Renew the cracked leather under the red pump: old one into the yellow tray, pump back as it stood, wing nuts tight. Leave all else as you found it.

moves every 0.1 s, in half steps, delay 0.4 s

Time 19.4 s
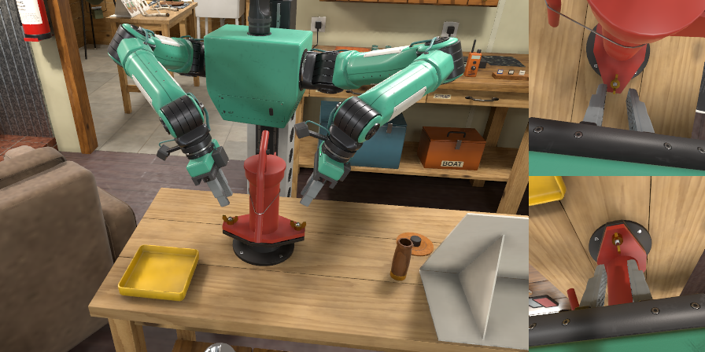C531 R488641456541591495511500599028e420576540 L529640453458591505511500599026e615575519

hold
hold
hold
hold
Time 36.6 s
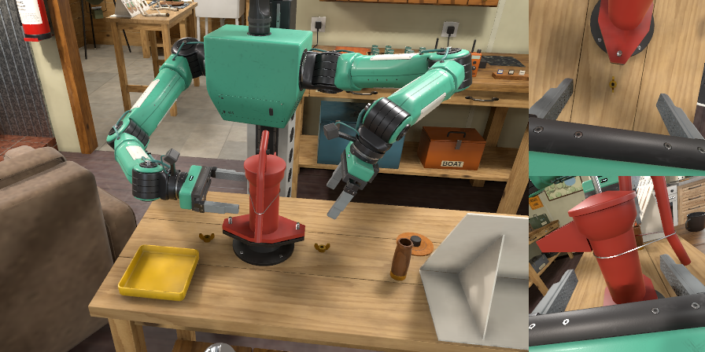C531 R496635456599503488488506401109e406647548 L545637452458591505511500599110e625582524

R502498502
R512498501
R529498500500500500495
R552498497e534490485
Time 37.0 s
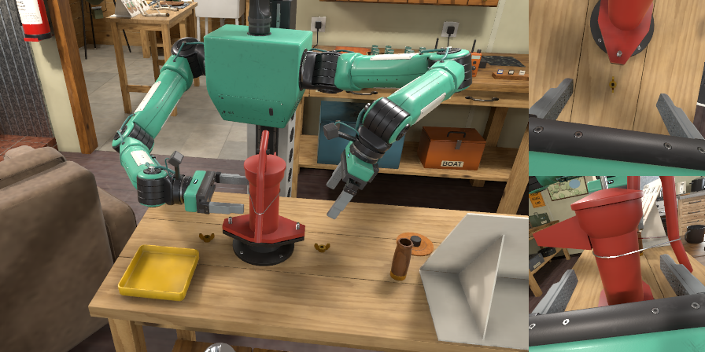C531 R497636456599500489489500401109e408649548 L545637452458591505511500599110e625582524

R566500496500500500493
R567498494
R558498496500500500481
R539492498
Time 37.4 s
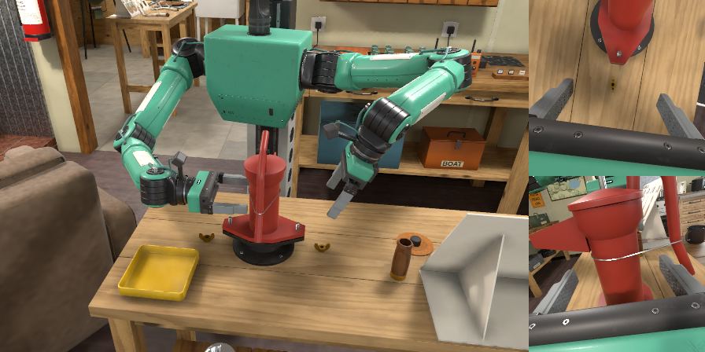C531 R500636456599500489489500401104e410649547 L545637452458591505511500599110e625582524

R520488500500502500460
R508490502500502502460
R503492503500500500490
R502490502500500500490
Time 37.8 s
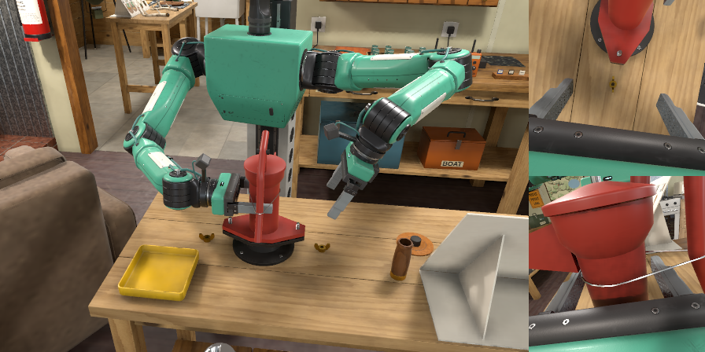C531 R514636454599500489489500401078e419647544 L545637452458591505511500599110e625582524

R502490502500500500490
R502480502
R501468504
R501448504
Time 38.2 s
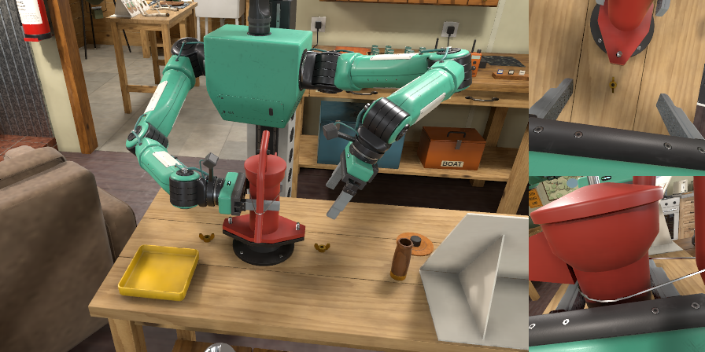C531 R516636454599500488488500401068e420646543 L544637452458591505511500599110e625582523

R498430508
R488414518
R473416531
R448434552
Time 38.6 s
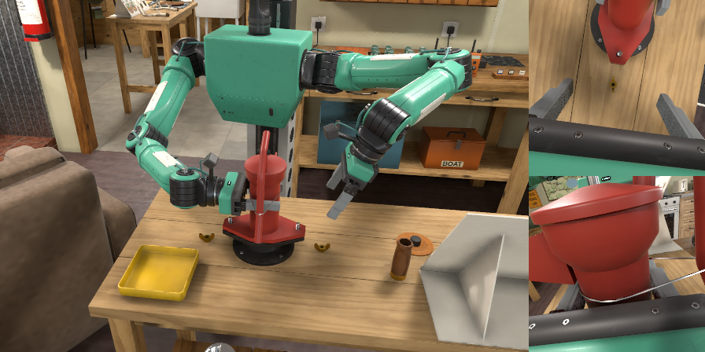C531 R517635453599500488488501401068e420646543 L545638451458591505511500599110e625582524

R428462568
R415482578
R417488580 L495496505500500500494
R419484580 L484500507500498500500
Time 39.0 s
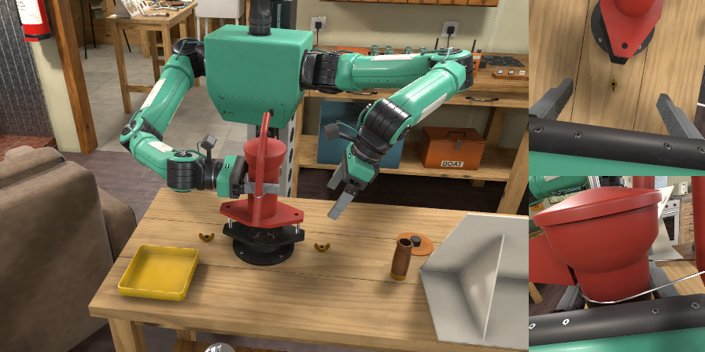C531 R515623456599500488488501401068e415642542 L545637451458591505511500599110e625582524

R421486581e418508558 L468506507498494500485
R422486577e423506561 L443512510498490500500
R423486571e431504561 L421518513500488500479
R433486563e443502555 L400524515500486500500
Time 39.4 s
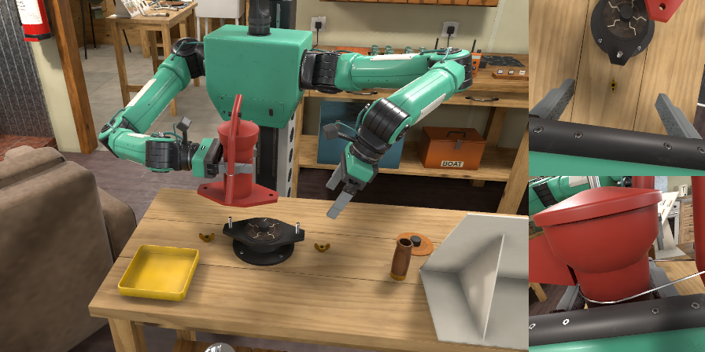C531 R499620470599500488488501401068e396646552 L544637451458591505511500599104e625582524

R445488553e455500545 L390528517500484500485
R461488538e470500532 L396526516498484500500
R474486527e481498520 L413520514498486502494
R488488516e490496508 L436512511500490502500
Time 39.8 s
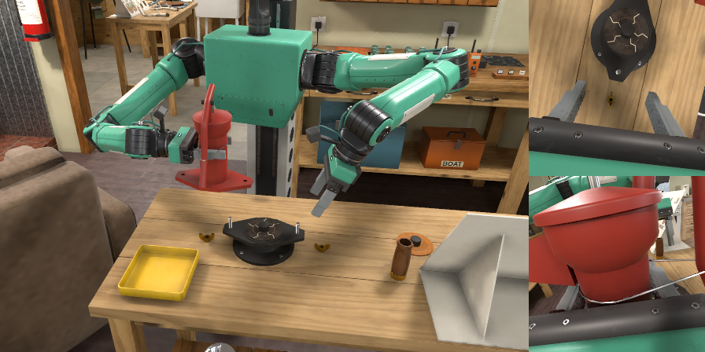C531 R483620485599500488488500401068e379648566 L534640452458591502505500600068e620581520

Re498496500 L459508509500492502500
L480502506
R502486502500500502500
hold
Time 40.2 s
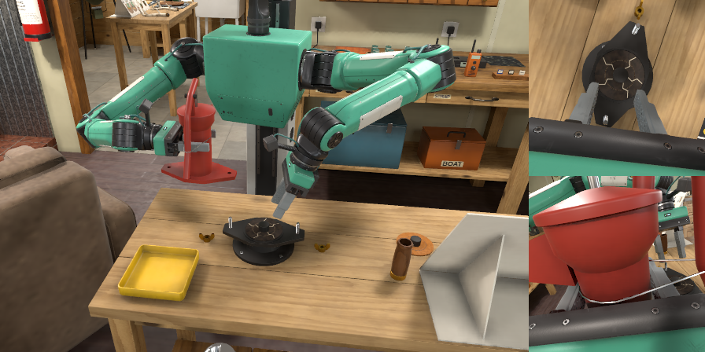C531 R474620493599500488488500401068e372649574 L514646455459591498495500600047e608578513

hold
hold
hold
L503496505
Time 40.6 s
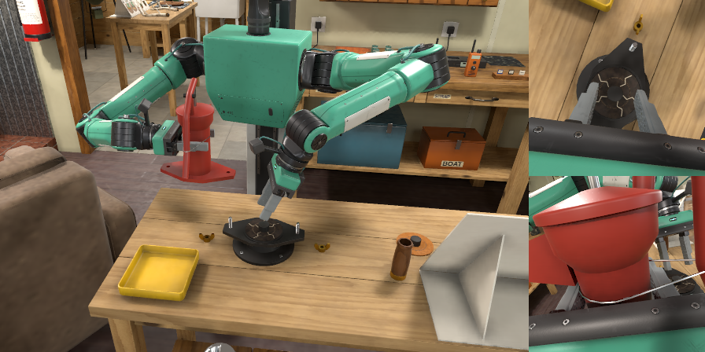C531 R474620494599500489489501401068e371649575 L507648455458591496490500600047e605577512

hold
hold
hold
L499508504
L499522504
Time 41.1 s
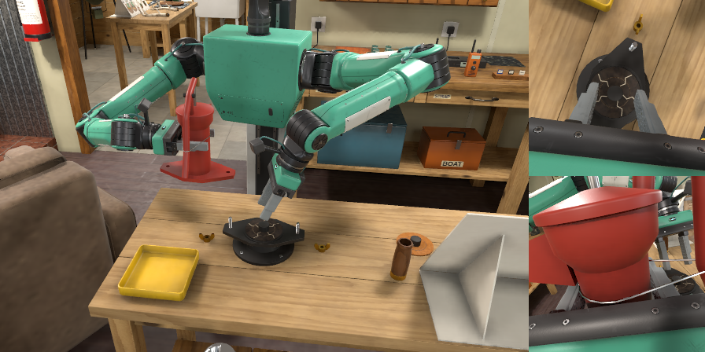C531 R473620494599500488488501401068e371649575 L507648456458590496490500600047e605577512

L501540506
L501546504
L501540504
L499526504500500498460
L499512504500500498460
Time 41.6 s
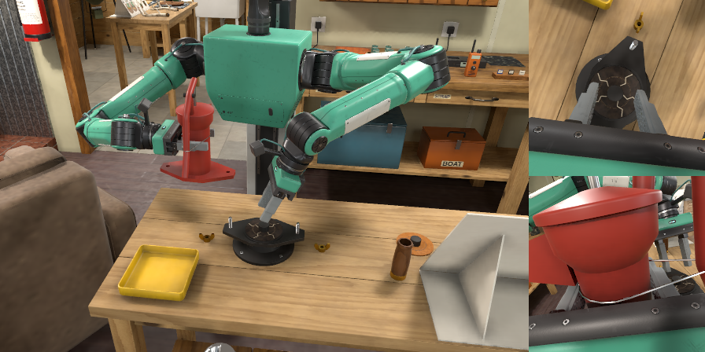C531 R473620494599500488488501401068e371649575 L507649456458591496490500600047e605578511

L499502504498498500463
hold
L501496504
L501482504
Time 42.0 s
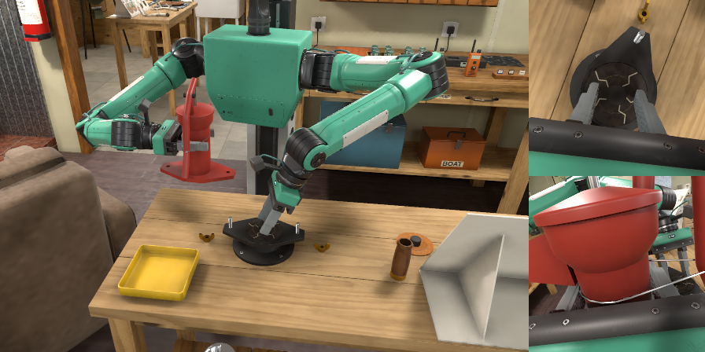C531 R473620494599500488488501401068e371649574 L507658456458591496491500600047e604581510

L498464502
R501488506 L484438497
L464428488500496500500
L430446472500492500500
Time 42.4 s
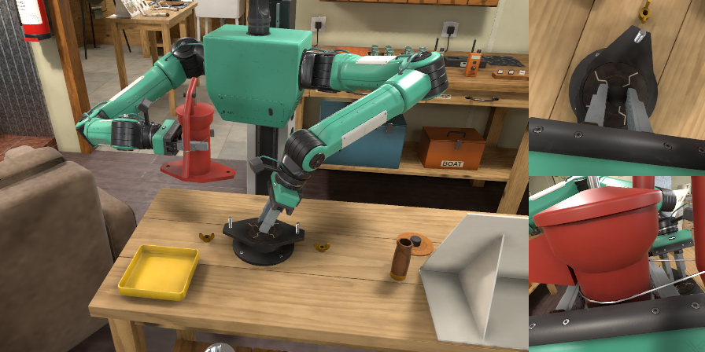C531 R473620494599500488488501401068e371649574 L507659456458591496490500599024e604581510

L403476458500488500500
L388494451500486500500
L388498451498486500500
L390496451498486502500e371512474
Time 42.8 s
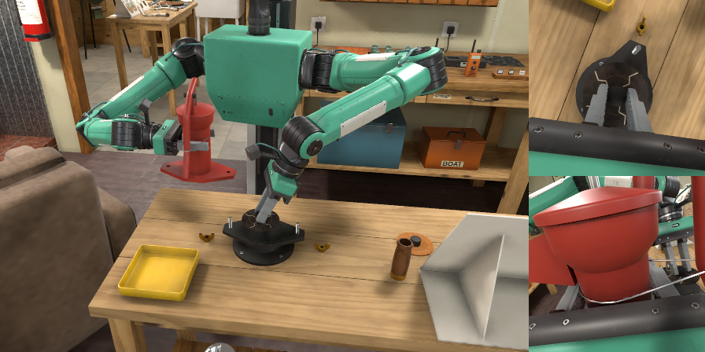C531 R474620494599500488488501401068e371649575 L505651455458591495489500599024e601577510

L390494453498486502500
L390496451498486502500
L393504454498488502500
L418528463498490502500
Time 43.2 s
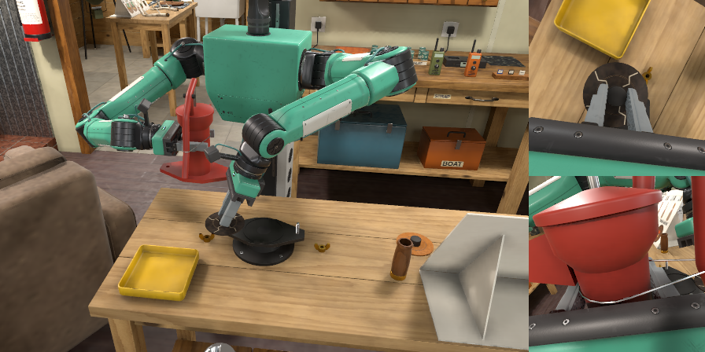C531 R473620494599500488488501401068e371649575 L485647445459591493481499598024e579577503

L449550479498492502500
L480552489
L497538497
L503520503
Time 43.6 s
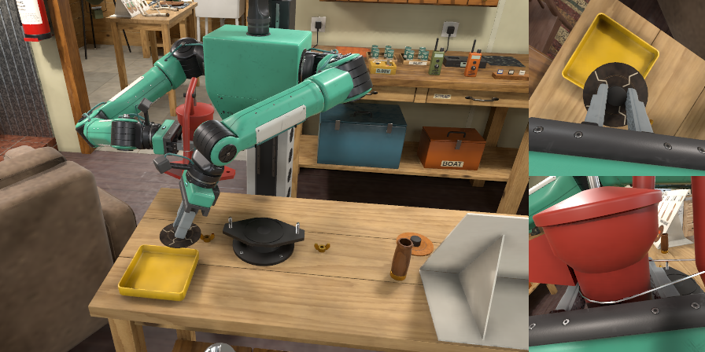C531 R473620494599500488488501401068e371649575 L459648433460591489471499596024e552581500

hold
hold
hold
hold
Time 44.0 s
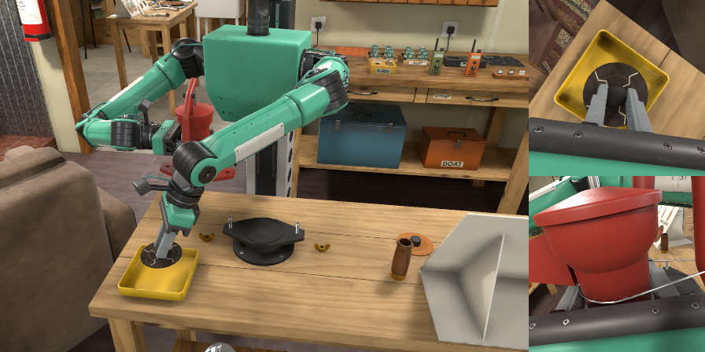C531 R473620494599500489489501401068e371649575 L452658429460591487468500595024e543589499

hold
L503494505
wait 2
L503496505
hold
L503498505
L505508505
L505520505
L507534506
L507540508
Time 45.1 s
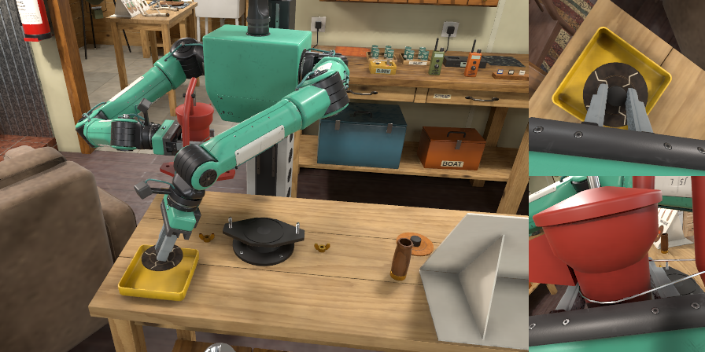C531 R473620494599500488488501401068e371649575 L452659430460591486468500595024e543590499

L507536506
L503524505500500500524
L503510505
hold
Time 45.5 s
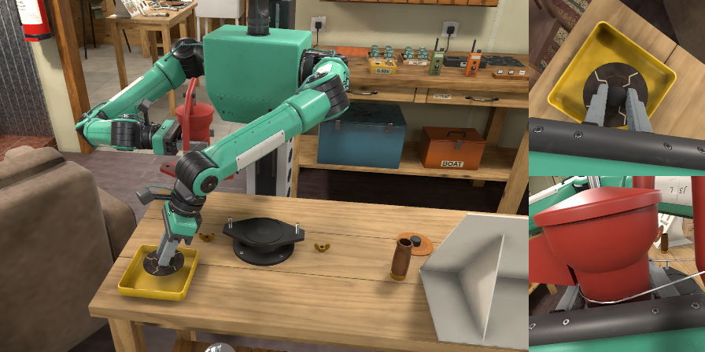C531 R473620494599500488488501401068e371649575 L453664430460591487468500595024e544592499

hold
hold
hold
L502478502
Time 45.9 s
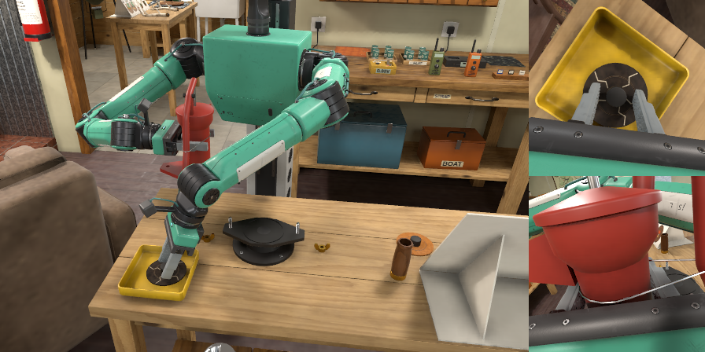C531 R473620494599500488488501401068e371649575 L453670430460591487468500595043e544595498

L501456504
L503428505
L511410506
L544412512500502498500
L586430521
L619460526501504496500
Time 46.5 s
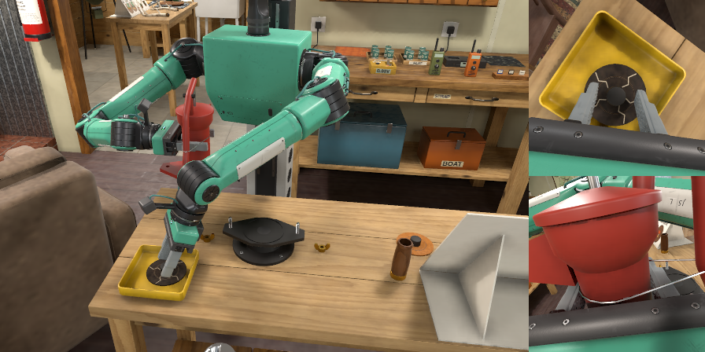C531 R473620494599500488488501401068e371649575 L453667430460591487468500595048e544593499

L635484528501504496500
L641498529501506494500
L643500530501506494500
L641498531501506494500e611490527
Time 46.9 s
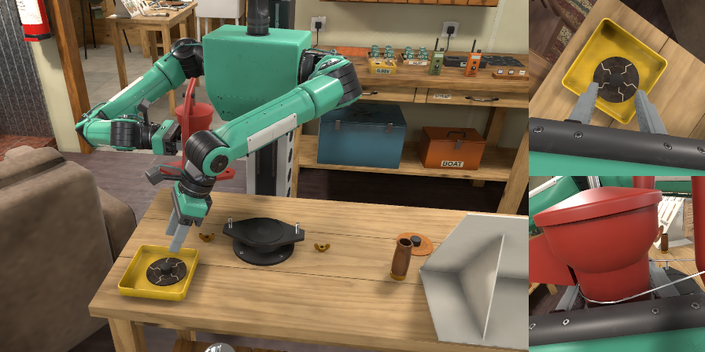C531 R473620494599500489489501401068e371649575 L461651432461591487469500595048e554583500

L641498531503504495500e606494532
L641500531503504495500
L641500529501506494500
L641500529501506494500
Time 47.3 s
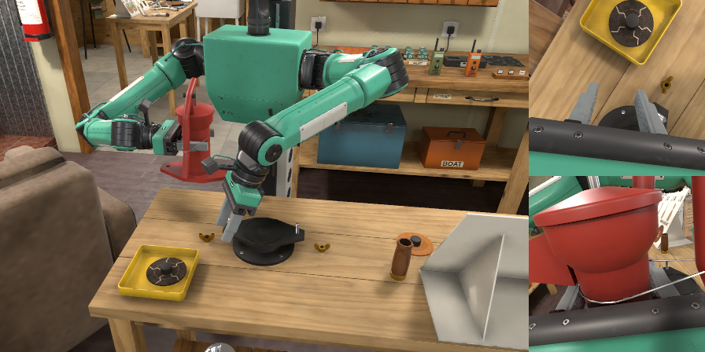C531 R473620494599500488488501401068e371649575 L489649437463592488472501596048e580577503

L641500531501504494500
L641500531503504495500
L641498531503506495500e586538554
L639498531501506494500e582542557
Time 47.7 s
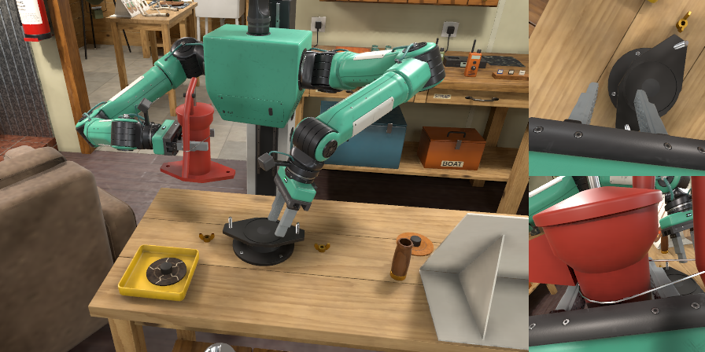C531 R473620494599500488488501401068e371649575 L514649442466593490474501597048e603576511

L639500531501504494500e573538559
L639498529501504494500
L639498529501506494500e560542560
L639498531501506494500e553546557
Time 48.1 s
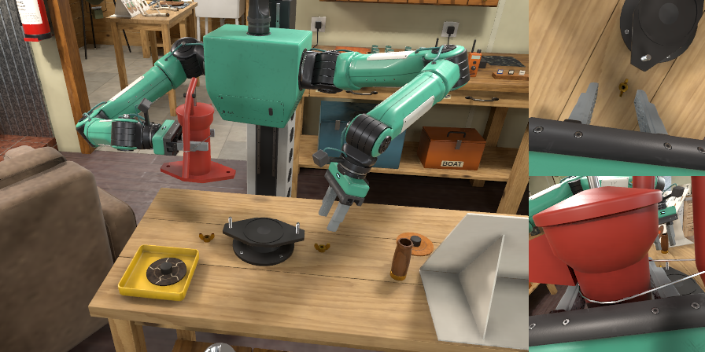C531 R474620494599500488488501401068e371649575 L547649448469595493479501598048e624581523

L633502529503504495500e544540553
L609518524e530530539
L582534518501502496500
L544540512
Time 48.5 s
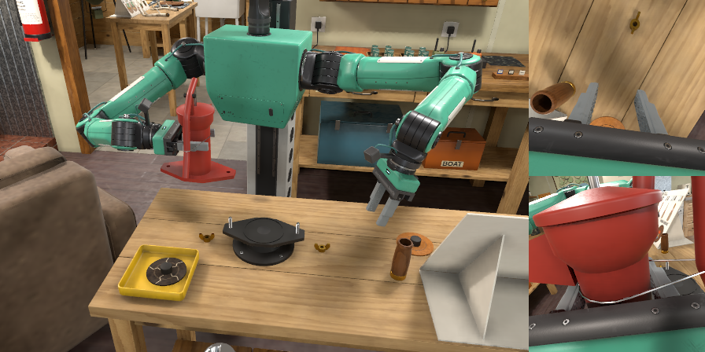C531 R474620494599500489489501401068e371649575 L572649453471596494481501598048e639589537

L515534507
L501520504
hold
hold
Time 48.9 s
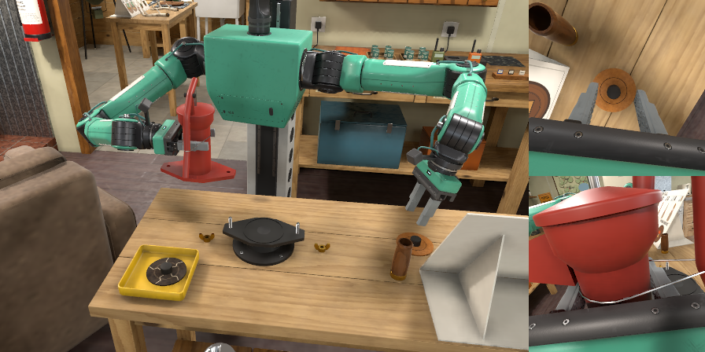C531 R474620494599500488488501401068e371649575 L598653458474596496484500599048e647597547

hold
hold
hold
L495496503
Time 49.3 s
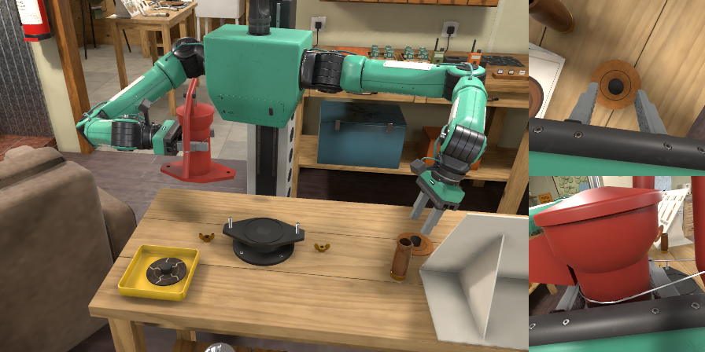C531 R474620494599500488488501401068e371649575 L600658458475597496484500599048e648598548

hold
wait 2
L499508504
L499524504
L501542504500502500500
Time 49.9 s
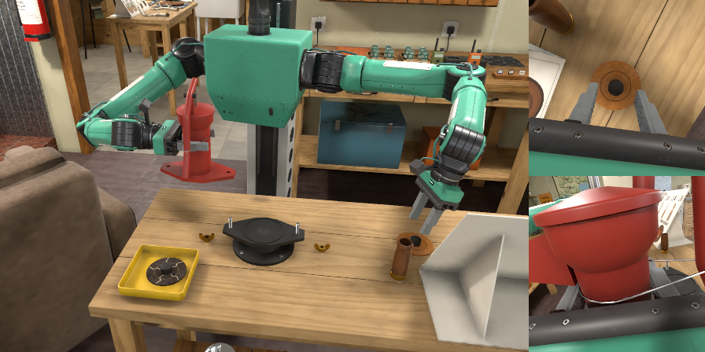C531 R474620494599500488488501401068e371649575 L600658458475597496484500599048e648598548

L501550504
L499544504
L499530504
L499512504
hold
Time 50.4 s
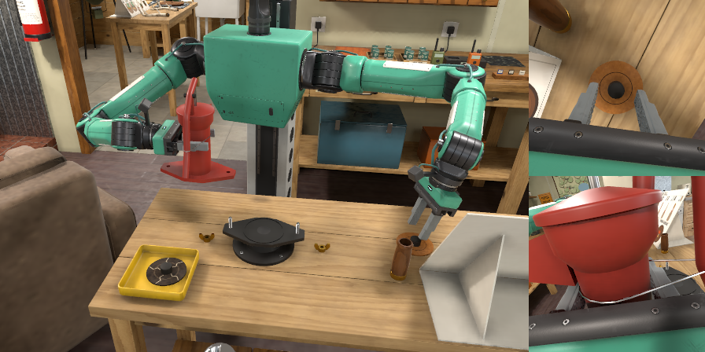C531 R474620494599500488488501401068e371649575 L600662458475597496485500599048e648599547

hold
L499496504500500500460
L499496504500500500460
L499496506500500500462
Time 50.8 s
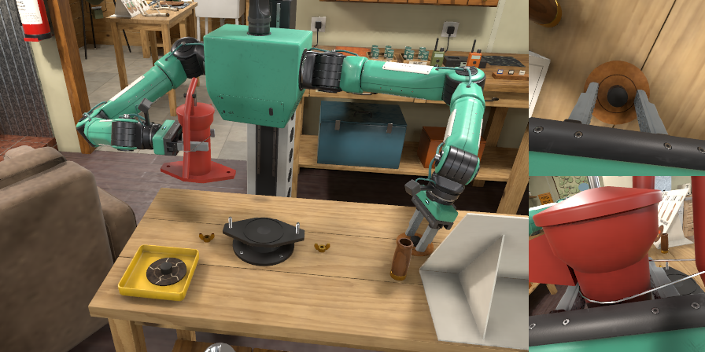C531 R474620494599500488488501401068e371649575 L600671458475597496485500599048e647600546

hold
L501488504
L501474504
L499450504
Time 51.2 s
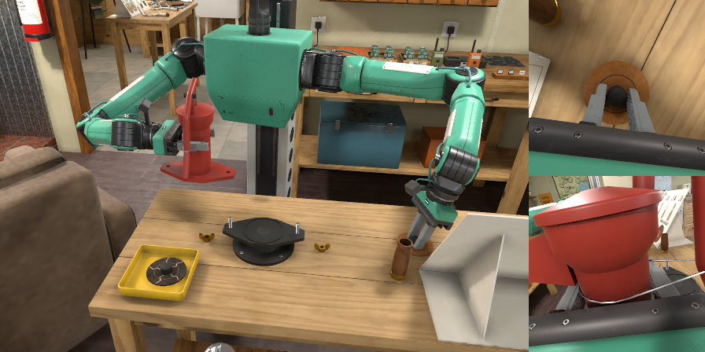C531 R474620494599500488488501401068e371649575 L600671458475597496485500599025e647600546

L497426503
L491408504
L478398505500502500500
L452414504500504500500
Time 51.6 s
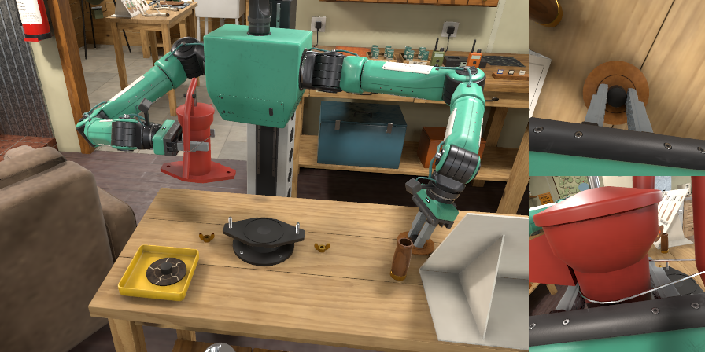C531 R474620494599500488488501401068e371649575 L600670458475597497485500599024e647600547

L418450502500506500500e472468461
L393482503500508500500e464466451
L383492503498510500500e457466445
L383496503498510500500
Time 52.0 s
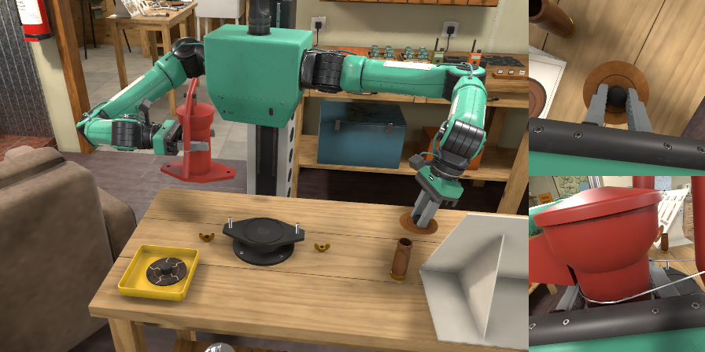C531 R474620494599500489489501401068e371649575 L599655458474597496485500599024e647598547

L385496503500510502500
L385496501500510502500
L385494501500510500500
L385494503500508500500
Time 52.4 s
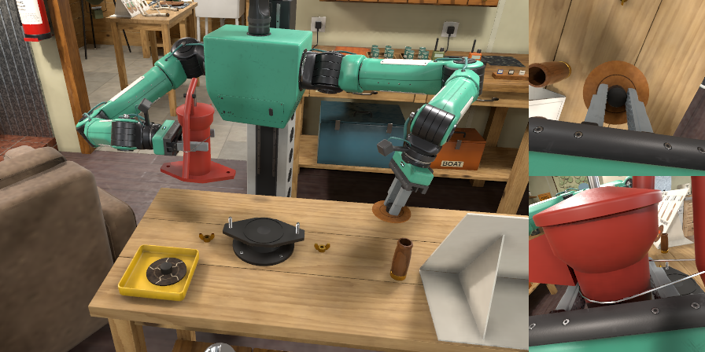C531 R474620494599500488488501401068e371649575 L578647457475597498491500600024e641592539

L385494503498508502500e427476441
L385496503498510502500e422474444
L387494504500510500500
L385494501500510500500
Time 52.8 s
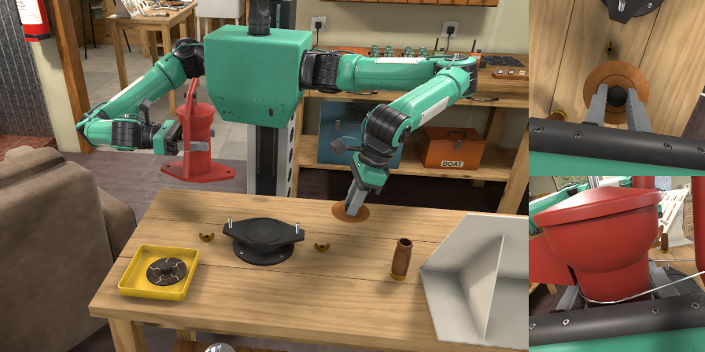C531 R474620494599500488488501401068e371649574 L554647457475597500498500600024e630587527

L385496501498508502500
L399510502498508502500
L423526504
L454536502500504500500
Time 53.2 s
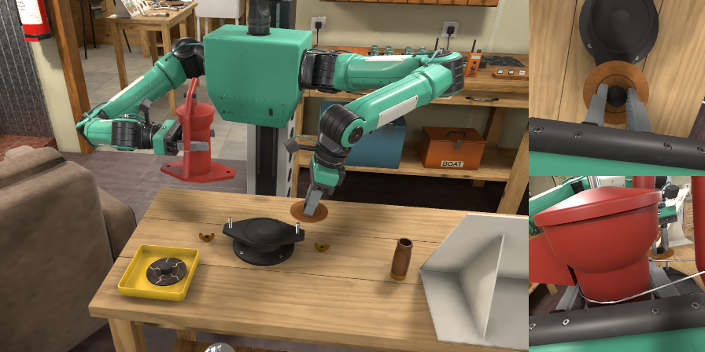C531 R474620494599500488488501401068e371649575 L533647457474597501504500600024e615582516

L481534502
L499524504
hold
hold
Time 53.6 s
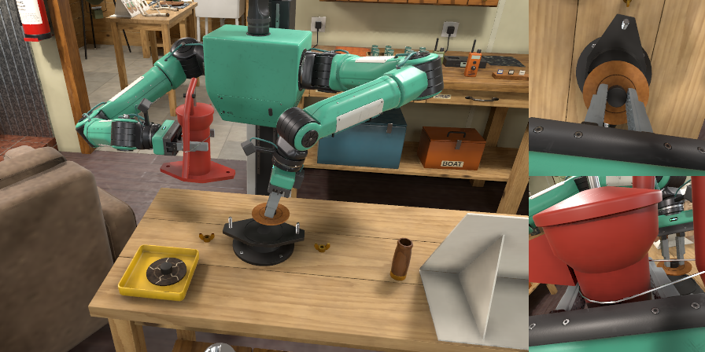C531 R473620494599500489489501401068e371649575 L509650456474597503510500599024e600581508

hold
hold
L500502502
L502508502
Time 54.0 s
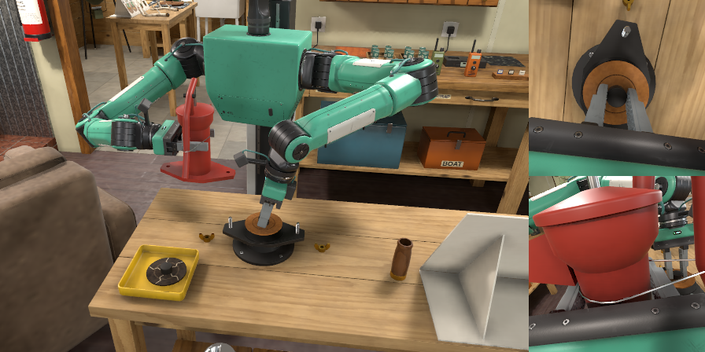C531 R474620494599500488488501401068e371649575 L507656456474597503512500599024e598584506

L502510502
L502510502
L502510502
L501508504
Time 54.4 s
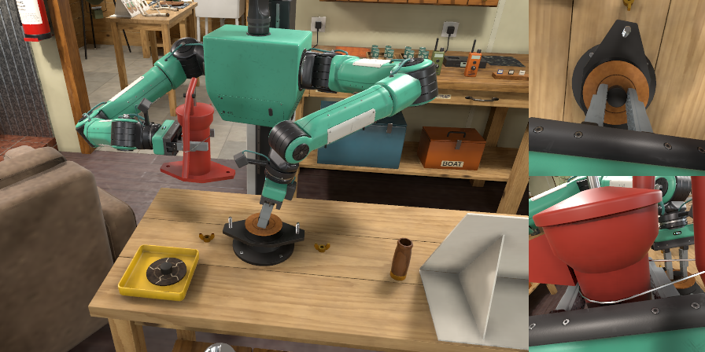C531 R473620494599500488488501401068e371649575 L507656456474597503512500599024e598584506

hold
L501498504
hold
hold
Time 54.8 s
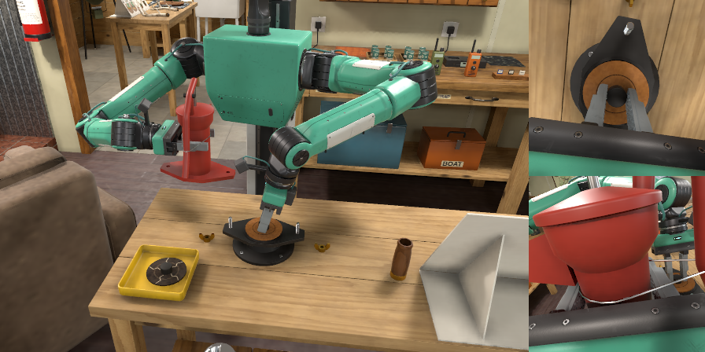C531 R473620494599500488488501401068e371649575 L507659456474597503512500599024e597585506

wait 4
L501498504500500500524
hold
hold
hold
L501488504500500500503
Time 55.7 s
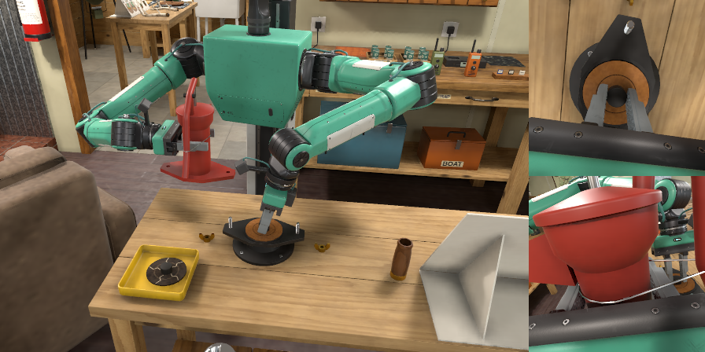C531 R473620494599500488488501401068e371649575 L507660456474597503512500599024e598586506

L501474504
L505450503498500502509
L512428503e506472510
R506488499 L536424502501500504518e527476518
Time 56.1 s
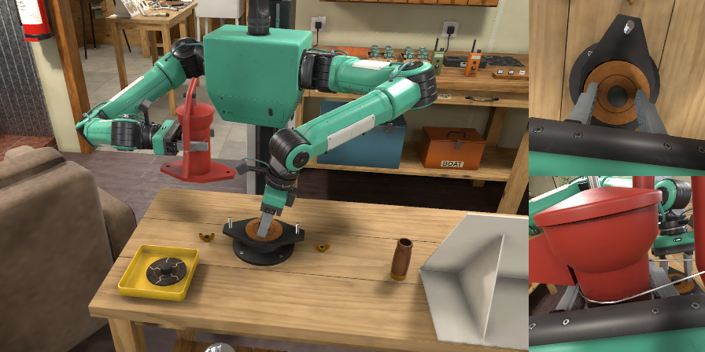C531 R473620494599500488488501401068e371649575 L507660456474597503512500599048e598586506

R514488491 L574436498502500511500
R529490478 L606456493503500515516
R545490465 L621466490502500517500
R557492453 L610472492501500515511
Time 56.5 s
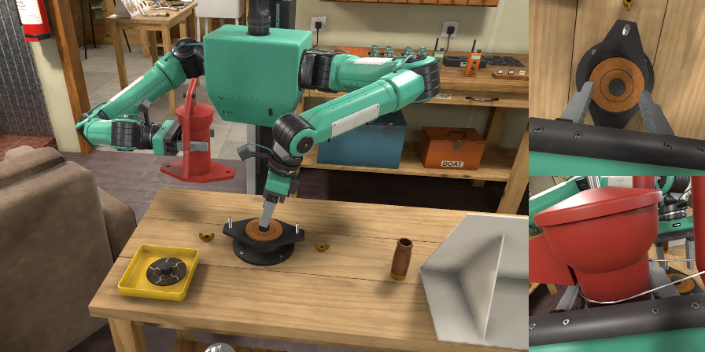C531 R474620494599500489489501401068e371649575 L509649456474596503512501599071e599582507

R566492443 L595476494501500513500
R571490436 L570480497502500509505
R576490433 L549486499501500506500
R579490431e584478435 L526490502
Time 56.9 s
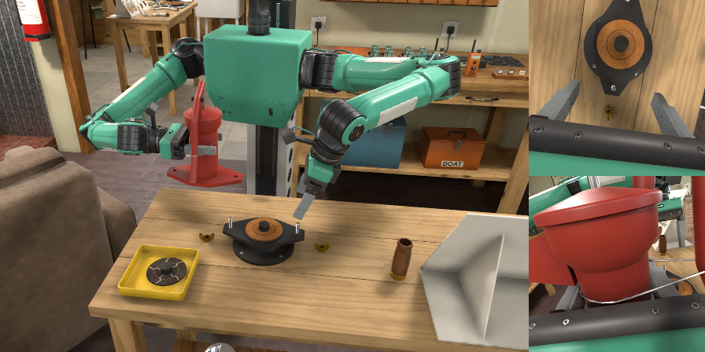C531 R479620489599500489489501401068e376649569 L527641454465594504511500599094e615584516

R578490433498502502500e590476438 L509494504
R574488434e590472444 L501494504500500500500
R571488438e593470449
R561490448e585472459
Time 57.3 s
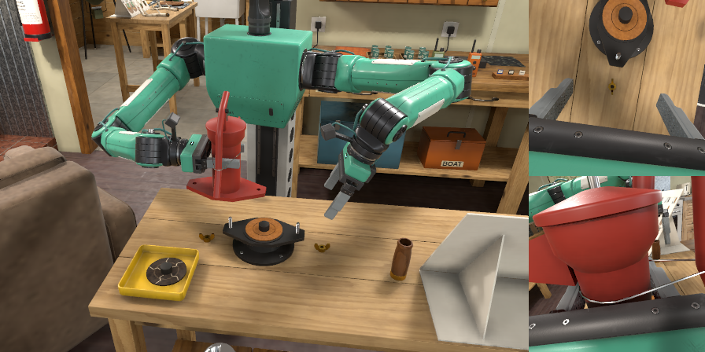C531 R496621473599500489489501401068e390647556 L544638452458591505511500599110e626588523

R549498462e572480471
R529502478e549488482
R511508494e526498493
R499504504e511500498
